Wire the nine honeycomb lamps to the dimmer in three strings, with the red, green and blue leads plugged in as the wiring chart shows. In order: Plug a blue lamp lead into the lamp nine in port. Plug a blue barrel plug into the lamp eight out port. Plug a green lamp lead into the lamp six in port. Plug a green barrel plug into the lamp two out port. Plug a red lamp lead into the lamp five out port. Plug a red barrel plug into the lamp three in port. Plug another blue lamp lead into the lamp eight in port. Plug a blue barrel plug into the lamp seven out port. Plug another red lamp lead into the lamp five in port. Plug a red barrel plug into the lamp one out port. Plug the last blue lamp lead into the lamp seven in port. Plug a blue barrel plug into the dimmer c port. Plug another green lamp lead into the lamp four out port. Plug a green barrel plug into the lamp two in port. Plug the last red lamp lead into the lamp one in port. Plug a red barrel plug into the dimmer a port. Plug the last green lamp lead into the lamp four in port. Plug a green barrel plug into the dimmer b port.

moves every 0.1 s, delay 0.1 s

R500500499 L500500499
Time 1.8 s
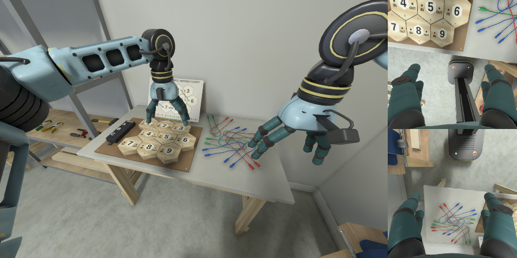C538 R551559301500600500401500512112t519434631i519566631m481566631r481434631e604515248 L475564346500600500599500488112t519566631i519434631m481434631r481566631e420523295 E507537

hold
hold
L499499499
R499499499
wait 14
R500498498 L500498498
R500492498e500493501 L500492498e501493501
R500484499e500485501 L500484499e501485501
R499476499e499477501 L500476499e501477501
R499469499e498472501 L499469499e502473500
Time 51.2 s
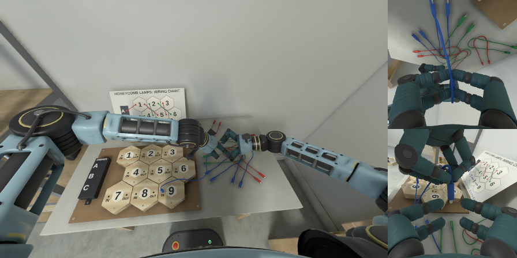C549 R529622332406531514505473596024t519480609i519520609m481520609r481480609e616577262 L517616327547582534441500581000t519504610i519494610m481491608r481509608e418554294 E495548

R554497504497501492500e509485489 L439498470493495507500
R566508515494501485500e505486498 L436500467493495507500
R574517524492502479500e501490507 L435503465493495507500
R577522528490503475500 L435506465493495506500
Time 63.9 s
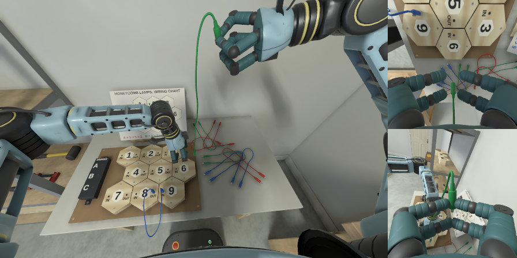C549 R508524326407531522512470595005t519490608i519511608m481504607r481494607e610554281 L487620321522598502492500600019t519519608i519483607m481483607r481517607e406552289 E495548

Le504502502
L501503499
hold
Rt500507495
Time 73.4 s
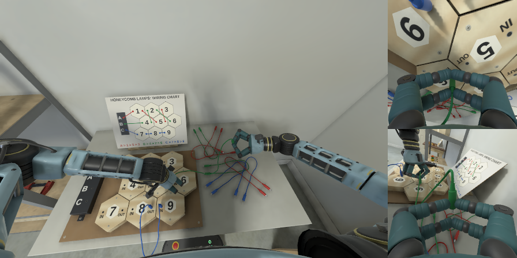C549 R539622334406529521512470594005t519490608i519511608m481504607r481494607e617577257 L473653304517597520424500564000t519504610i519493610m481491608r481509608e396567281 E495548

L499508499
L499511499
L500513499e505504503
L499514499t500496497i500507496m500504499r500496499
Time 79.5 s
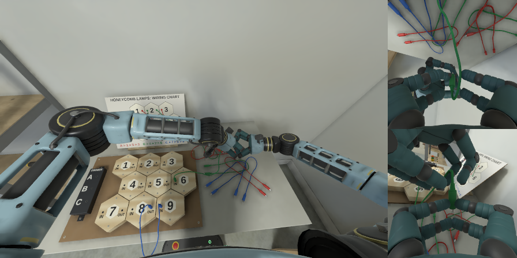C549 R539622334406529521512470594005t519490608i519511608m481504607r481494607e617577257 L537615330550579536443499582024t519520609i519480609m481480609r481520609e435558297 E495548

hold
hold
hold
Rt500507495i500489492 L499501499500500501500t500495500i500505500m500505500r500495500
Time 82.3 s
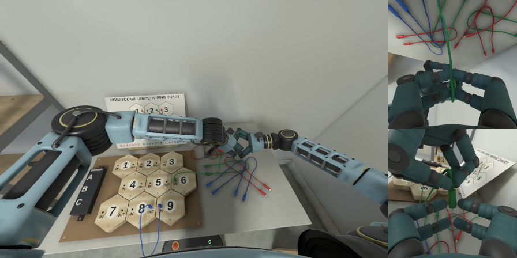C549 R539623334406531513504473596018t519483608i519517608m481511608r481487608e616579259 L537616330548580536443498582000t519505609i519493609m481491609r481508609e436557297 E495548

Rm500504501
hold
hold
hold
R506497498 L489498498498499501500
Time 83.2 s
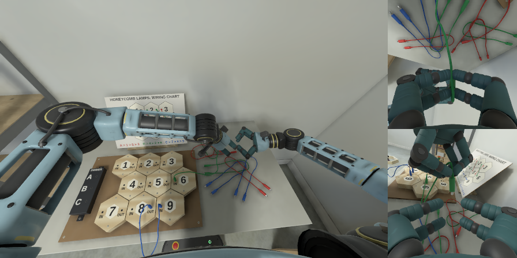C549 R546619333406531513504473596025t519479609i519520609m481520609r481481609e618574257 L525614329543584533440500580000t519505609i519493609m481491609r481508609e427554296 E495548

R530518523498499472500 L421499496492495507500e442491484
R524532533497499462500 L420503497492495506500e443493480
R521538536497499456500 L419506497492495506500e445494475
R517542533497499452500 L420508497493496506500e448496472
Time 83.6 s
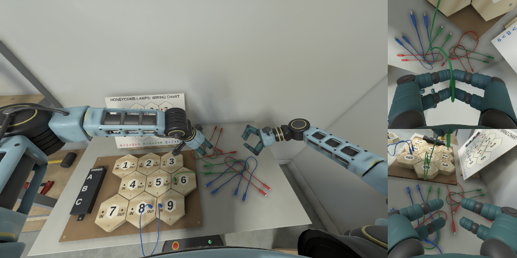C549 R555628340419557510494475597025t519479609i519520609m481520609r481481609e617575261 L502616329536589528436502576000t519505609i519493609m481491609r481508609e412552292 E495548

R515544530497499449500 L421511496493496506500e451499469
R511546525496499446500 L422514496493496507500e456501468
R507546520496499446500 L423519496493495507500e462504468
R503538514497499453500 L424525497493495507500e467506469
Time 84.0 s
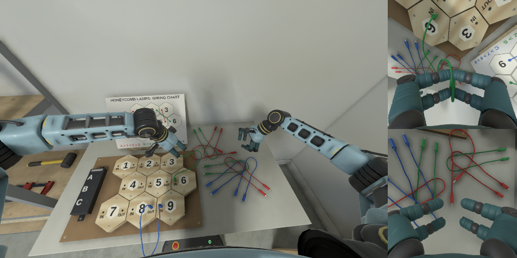C549 R562647350469595503480491597025t519479609i519520609m481520609r481481609e606578278 L473621328528593522431503572000t519505609i519493609m481491609r481508609e392552280 E495548

R500527509499499464500 L428532497493494507500e473508473
R499515504500499477500 L436543497493494508500
L447550496493494508500
R500502499 L464548497494495507500
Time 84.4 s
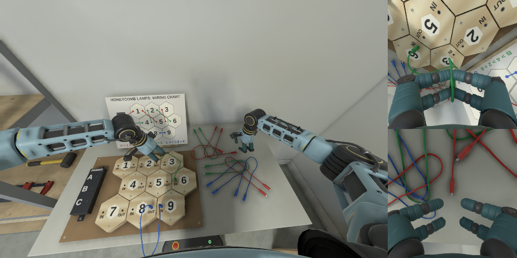C549 R563654352500600501477499597025t519479609i519520609m481520609r481481609e599580285 L454631327521596517427504568000t519505609i519493609m481491609r481508609e386554272 E495548

L480539498495496506500
L492524499
hold
hold
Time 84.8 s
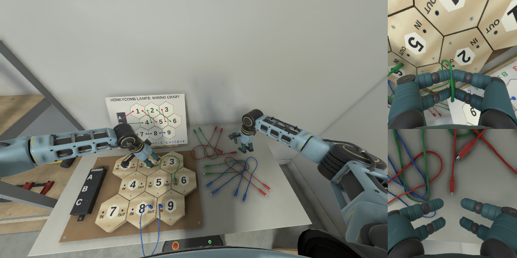C549 R563654352502600501477499597025t519479609i519520609m481520609r481481609e598580286 L446644327514598512424503565000t519505609i519493609m481491609r481508609e386559273 E495548

hold
hold
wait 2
R500500499 L501500500
hold
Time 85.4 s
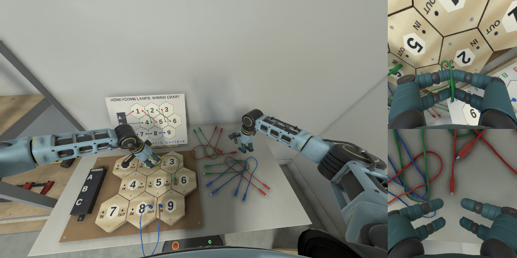C549 R563654352502600501477499597025t519479609i519520609m481520609r481481609e598580286 L446644327514598513424503565000t519505609i519493609m481491609r481508609e386559273 E495548

hold
hold
R500508499500501500500 L500506499
R500518498499502500500 L500512499
R500530498499503500500 L500516499
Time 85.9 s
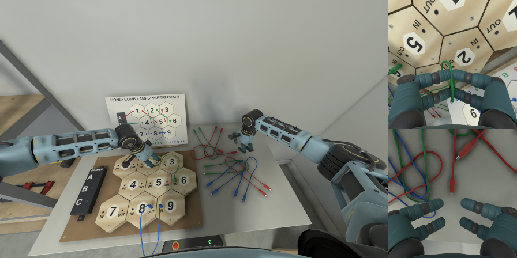C549 R563656352502600501477499597025t519479609i519520609m481520609r481481609e597581286 L446645327514598513424503565000t519505609i519493609m481491609r481508609e387560274 E495548

R500536498500503500500 L500515499
R500535499 L500512499
R500529498t500505500i500495500m500495500r500505500 L500509499
R500520498 L500506499
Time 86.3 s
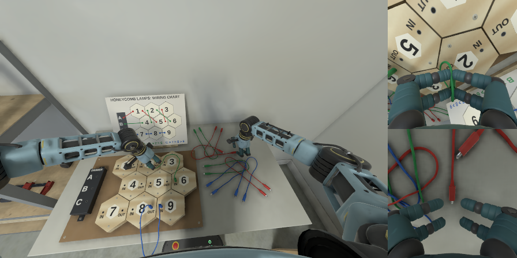C549 R563667352502600500480500598024t519480609i519520609m481520609r481481609e593586286 L446650327514598512424503565000t519505609i519493609m481491609r481508609e388562274 E495548

R500513498500500500500t500505500i500495500m500495500 L500505499
R500507499t500505500i500495500m500495500r500505500 L500506498
Rt500505500i500495500m500495500r500505500 L500507499
Rt500505500i500495500m500495500r500505500 L500508499
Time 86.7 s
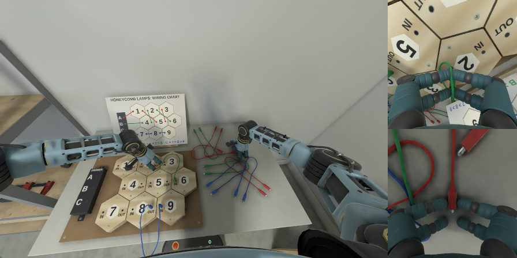C549 R563671352502600500480500598012t519486609i519514609m481514609r481486609e592587287 L446652327514598513424503565000t519505609i519493609m481491609r481508609e388563275 E495548

Rt500499500i500501500m500495500r500505500 L500510499
Rm500495500r500505500 L500512499
Rm500495500r500505500 L499514499
Rt500500501i500500501m500501500r500499500 L499514499
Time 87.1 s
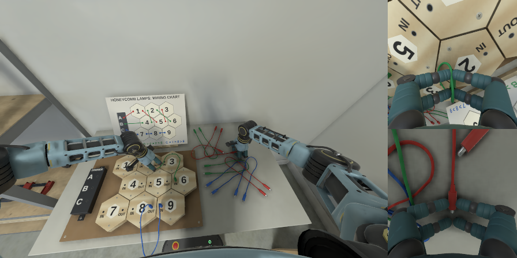C549 R563671353501600500480500598009t519488608i519513608m481507609r481493609e591587288 L446654328514598513424502565000t519505609i519493609m481492608r481508607e389564276 E495548

Rt500502500i500497499m500499499r500501499 L500510499499500501500
Rt500504498i500494497m500496496r500504496 L500505499e504498505
Rt500504498i500493497m500494496r500506496 L500500499e502497503
L500496499m500507498e501496502
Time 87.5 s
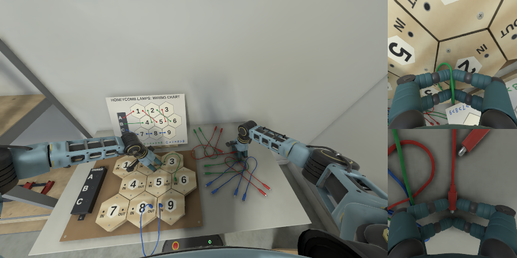C549 R563671353502600500480500598007t519489608i519512608m481507608r481493608e591587288 L446656328514598514424502565000t519505609i519493609m481492606r481508606e389565276 E495548

L500494499
L501495499
L501496499
Lm500508495
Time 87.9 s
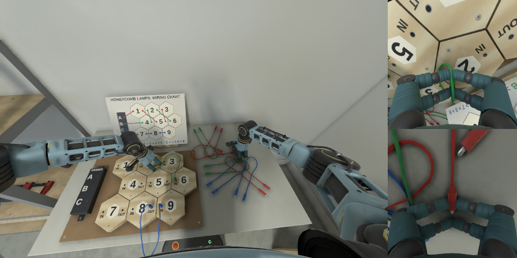C549 R563671352501600500480500598006t519489607i519511607m481506607r481494607e591587287 L446654327514598513424502565000t519505609i519493609m481491609r481508609e389563276 E495548

hold
hold
R501498499t500506497i500492495m500492494r500508494 L501499499t500497497i500506495m500506495r500494495
R501495499t500507496i500489493m500490492r500510492 L501500499t500504499i500498498m500499497r500501497
R501488499t500508495 Lt500512500i500490500m500491499r500509499
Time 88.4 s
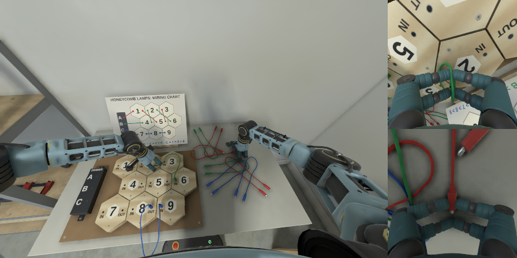C549 R564671352502600500480500598005t519489607i519511608m481505607r481495607e592587287 L446654327513598512424502565000t519506608i519493609m481491609r481509609e389563275 E495548

R500479499i500488492m500490492r500510492 L500499499t500513501i500487501m500489500r500511500
R500468498e511486501 Lt500510501i500489501m500490501r500510501
R500457498500501501500e515481499 L499497499m500495500r500505500
R500445499502501508500 L500493499m500498500r500502500
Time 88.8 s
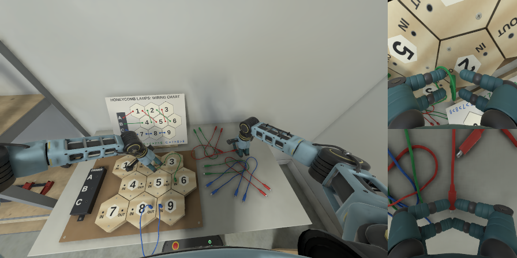C549 R563662352502600500480500598005t519490607i519511608m481505607r481495607e596583286 L446654327513598512424502565022t519520609i519481609m481480609r481520609e389563275 E495548

R501436498503501516500 L500487499
R503431498505501523500 L500475498
R504428497505502526500 L501462498500501500500
R504427497505502528500 L504448497500508500500
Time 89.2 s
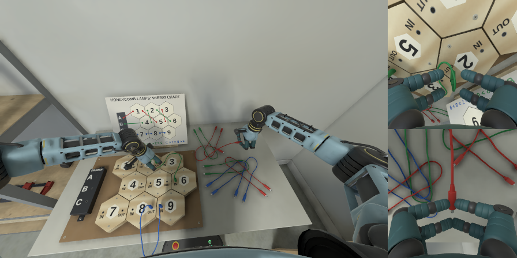C549 R563640352480598506483491598005t519490607i519511608m481505607r481495607e606575279 L446647327513598513424502565024t519520609i519480609m481480609r481520609e387560274 E495548

R504427497505502529500 L510438496500517500500t500505500i500495500m500495500r500505500
R504428497506502531500 L520434493500524500500t500508503i500492503m500492503r500508503e500474499
R504428497506502532500 L530435491501527500500e504474505
R504428497506502533500 L540439488501529499500e512476512
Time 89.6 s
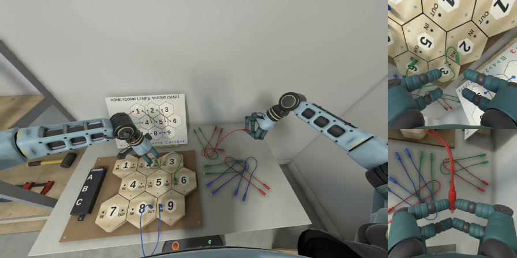C549 R564616351449585513491480598005t519490607i519511608m481505607r481495607e615569271 L452626326516598510440501580037t519527612i519474611m481474611r481526611e386552273 E495548

R505428497506502534500e513486481 L548446487501530499500
R504428497506502535500 L555454488501531499500r500501501
R504428497506501536500 L559462489501531498500
R503429498506501536500 L552475492501527498500
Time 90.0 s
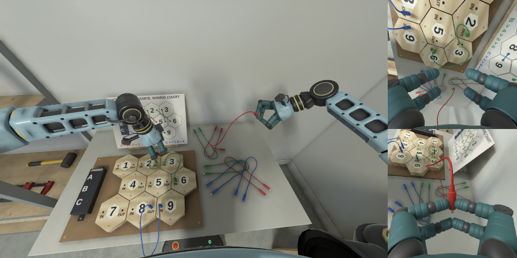C549 R564592350422559519502472596005t519490607i519511608m481505607r481495607e619565264 L469610322519598505472500596039t519528612i519472612m481472612r481528612e393546280 E495548

R502431498505501534500 L540485495501522498500
R496439496504501525500 L524493497501513498500
R489449493
R479457488 L502499499501502499500
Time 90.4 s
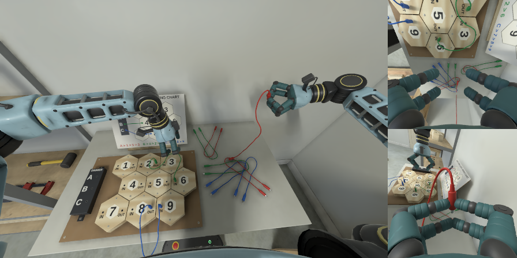C549 R563571349408532522512470595005t519490607i519511608m481505607r481495607e619563261 L480606321522598502491500600039t519528612i519472612m481472612r481528612e399545285 E495548

R471461484
R464462480
R458462477
R454463475
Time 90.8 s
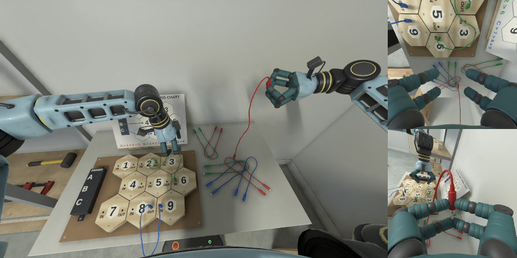C549 R554560345408531522513470594005t519490607i519511608m481505607r481495607e621560260 L480606321522598502491499600039t519528612i519472612m481472612r481528612e400545285 E495548

R451463474
R450463474
R450463474e496499513
R451463474e493497519
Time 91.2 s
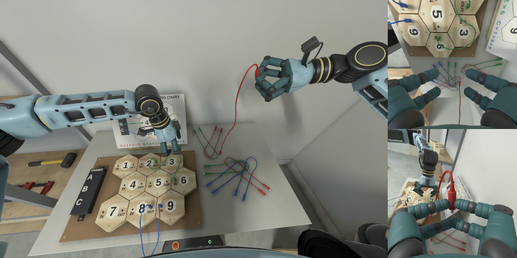C549 R538548337408531522513470594005t519490607i519511608m481505607r481495607e621559260 L480606321522598502491499600039t519528612i519472612m481472612r481528612e400545285 E495548

R452463474
R456462477
R462462480
R470462484
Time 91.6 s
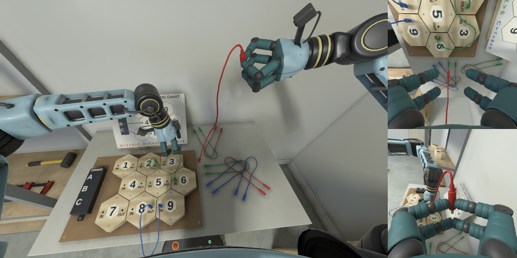C549 R523535329408531522512470595005t519490607i519511608m481505607r481495607e618557267 L480605321522598502491499600039t519528612i519472612m481472612r481528612e400545285 E495548

R477465487
R486475491
R493486495
R498494497500500501500
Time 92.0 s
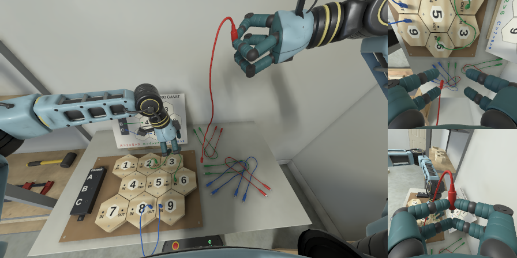C549 R516524326408531522512470595005t519490607i519511608m481505607r481495607e614555276 L480605321522598503491499600039t519528612i519472612m481472612r481528612e400545285 E495548

hold
hold
R499500499
hold
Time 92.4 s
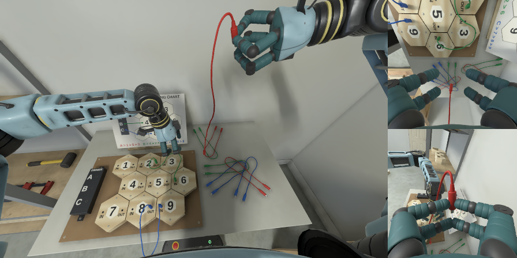C549 R516524326407530522513470595005t519490607i519511608m481505607r481495607e613555276 L480605321522598503491499600039t519528612i519472612m481472612r481528612e400545285 E495548

hold
R498500499 L498500498
hold
hold
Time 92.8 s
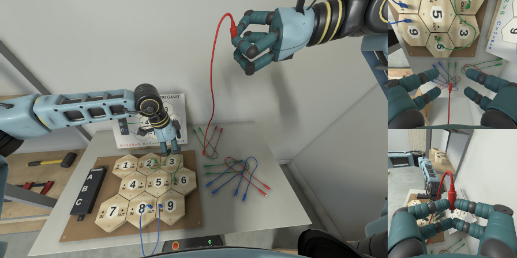C549 R516524326407530522513470595005t519490607i519511608m481505607r481495607e613555276 L480605321522598503491499600039t519528612i519472612m481472612r481528612e400545285 E495548

hold
hold
hold
hold
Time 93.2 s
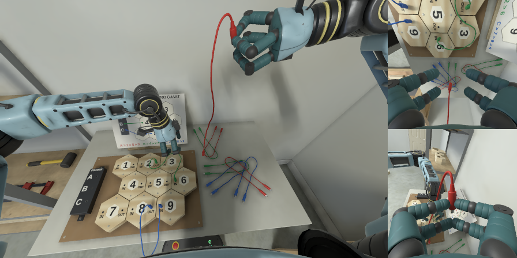C549 R516524326407530522513470595005t519490607i519511608m481505607r481495607e613555276 L480605321522598503491499600039t519528612i519472612m481472612r481528612e400545285 E495548

Rt500507496i500488490
hold
hold
L500500499t500500499i500501499m500501499r500499499
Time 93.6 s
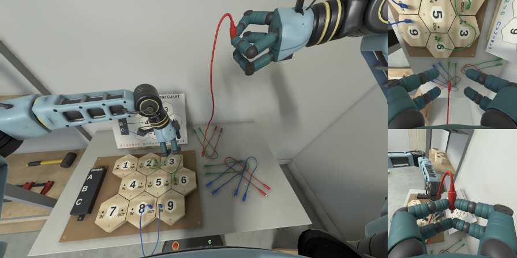C549 R516524326407530522513470595005t519489608i519510608m481505607r481495607e613555276 L480605321522598503491499600039t519528612i519472612m481472612r481528612e400545285 E495548

L504504499t500492497i500508497m500508497r500492497
L511509500t500497499i500504498m500504498r500495498
L520518500t500499498i500501498m500501498r500499498
L528525500500501499500t500497499i500503499m500503499r500497499
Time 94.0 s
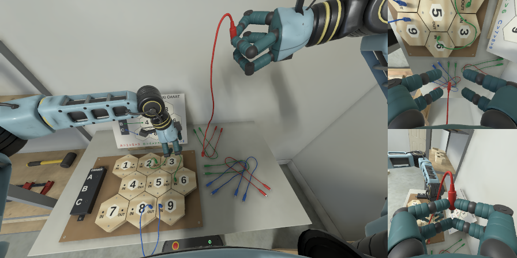C549 R516524326407530522513470595005t519489608i519510608m481505607r481495607e613555276 L482607321522598502491500600031t519524611i519477610m481477610r481523610e401545286 E495548

L532528500t500495497i500506497m500506497r500494497
L532528500t500491495i500511494m500511494r500488493
L527523500500500500500t500498499i500503499m500503499r500496498
L521518499t500501502i500498502m500498502r500502502
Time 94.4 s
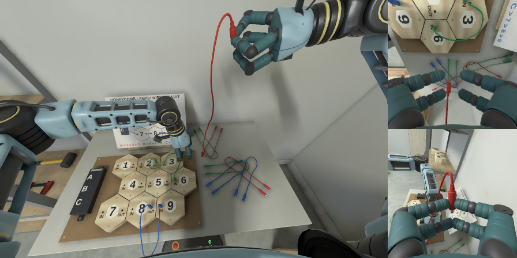C549 R516524326407530522513470595005t519489608i519510608m481505607r481495607e613555276 L492617321522597502492500600018t519517607i519484606m481484606r481516606e409549290 E495548

L513511499t500503502
L507506499
L503503499
Lr500501500
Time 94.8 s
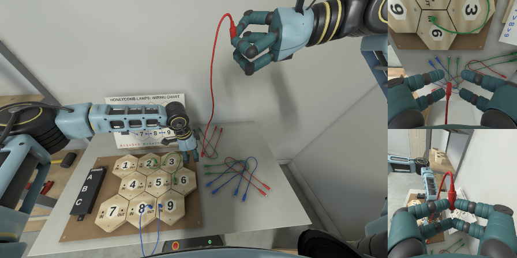C549 R516524326407530522513470595005t519489608i519510608m481505607r481495607e613555276 L497621321522598502492500600023t519520609i519480609m481481609r481519609e415552293 E495548

hold
hold
L499499499
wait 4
L503500496504500499500
L507500494506500498500
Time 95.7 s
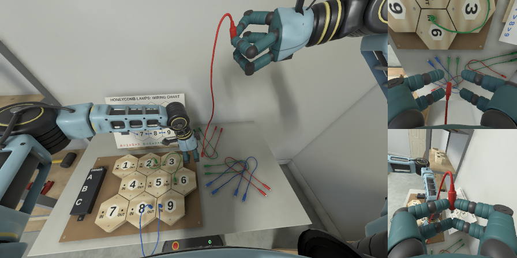C549 R516524326407530522513470595005t519489608i519510608m481505607r481495607e613555276 L498621321522597503492499600024t519520609i519480609m481480609r481520609e415552293 E495548

L512500493506500498500e506496502
L514500494t500495500i500505500m500505500r500495500e509497503
L513500496e512499504
L509500498t500495500i500505500m500505500r500495500e510499503
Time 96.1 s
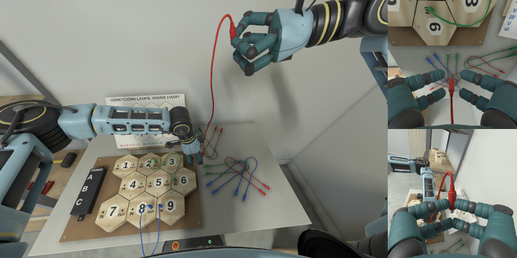C549 R516524326407530522513470595005t519489608i519510608m481505607r481495607e613555276 L502621320524597508492494599017t519517609i519483609m481483609r481517609e417551294 E495548

L505500499t500495500i500505500m500505500r500495500e507499502
Lt500495500i500505500m500505500r500495500e503502501
Lt500495500i500505500m500505500r500495500
Lt500495500i500505500m500505500r500495500
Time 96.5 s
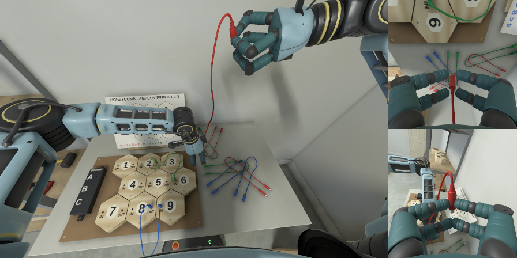C549 R516524326407530522513470595005t519489608i519510608m481505607r481495607e613555276 L503621320524597507492494599007t519511609i519488609m481488609r481512609e419551294 E495548

Lt500495500i500505500m500505500r500495500
Lt500495500i500505500m500500499r500500499
Lt500495500i500505500m500499499r500501499
Lt500495500i500505500
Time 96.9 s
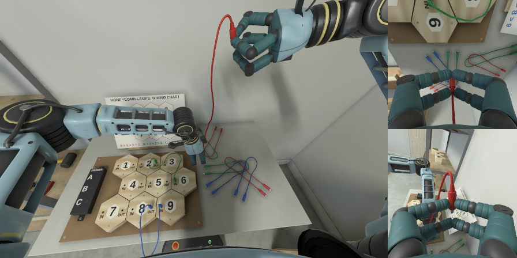C549 R516524326407530522513470595005t519489608i519510608m481505607r481495607e613555276 L503622320524597508492494599000t519505610i519493611m481490609r481511609e419551294 E495548

Lt500494499i500506499
Lt500498499i500503498m500501500
Lt500497496i500505495m500503498r500497498
Lt500498496i500505495
Lt500498497i500504496m500502499
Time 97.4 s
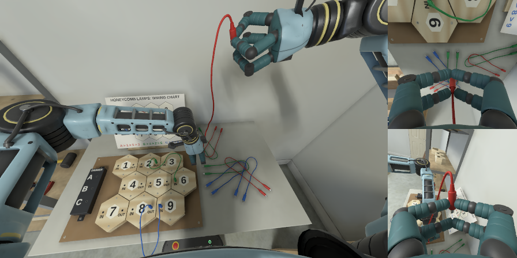C549 R516524326407530522513470595005t519489608i519510608m481505607r481495607e613555276 L503622320524597508492494599000t519505610i519493611m481491608r481510608e419551294 E495548

Lt500496497i500507495m500504498r500495498
Lt500494496i500509493m500507496r500493496
hold
hold
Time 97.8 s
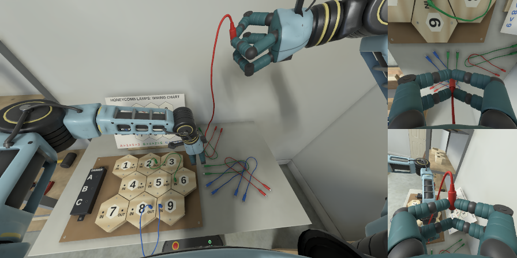C549 R516524326407530522513470595005t519489608i519510608m481505607r481495607e613555276 L503622320524597508492494599000t519504609i519494610m481492608r481509608e419551294 E495548

hold
Ri500489491 B499500500
B490500500
B475501500
B463502500
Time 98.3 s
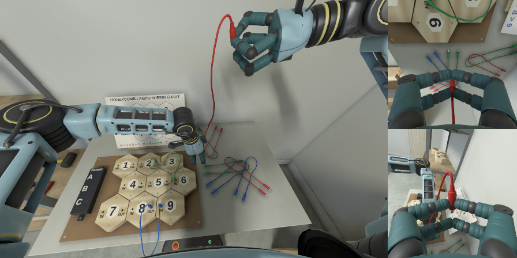C549 R516525325407530522513471595005t519489608i519510608m481505607r481495607e614555271 L503622319524597507492495600000t519504609i519494610m481492608r481509608e419551290 E495548

B460502500
B467501500
B483500500
hold
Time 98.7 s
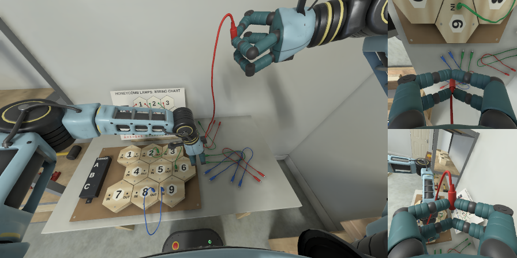C548 R516523325407530522513469594005t519489608i519510608m481505607r481495607e613555278 L503621321524597509492493599000t519504609i519494610m481492608r481509608e418551297 E495548

hold
hold
hold
hold
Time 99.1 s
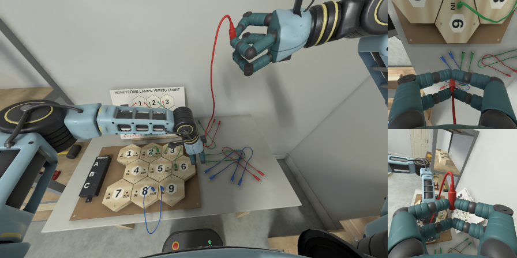C549 R516525326407530522513471595005t519490608i519510608m481505607r481495607e613555273 L503622319524597507492495600000t519504609i519494610m481492608r481509608e419551292 E495548

hold
hold
hold
hold
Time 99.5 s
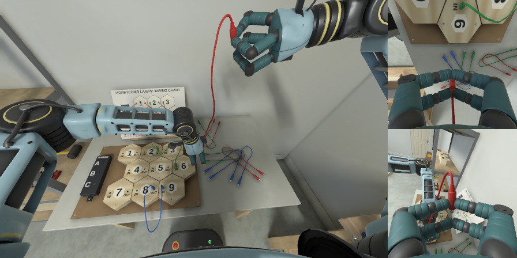C549 R516524326407530522513470594005t519489608i519510608m481505607r481495607e613555277 L503621320524597508492494599000t519504609i519494610m481492608r481509608e419551295 E495548

hold
hold
hold
hold
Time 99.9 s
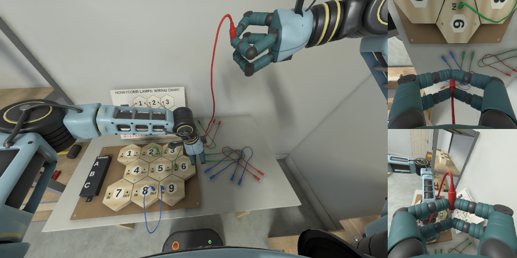C549 R516524326407530522513470595005t519489608i519510608m481505607r481495607e613555276 L503622320524597508492494599000t519504609i519494610m481492608r481509608e419551294 E495548

hold
R499510500 L490498499499495500500
R501522500 L479496498499488500500
R506541500 L461494497499480501500
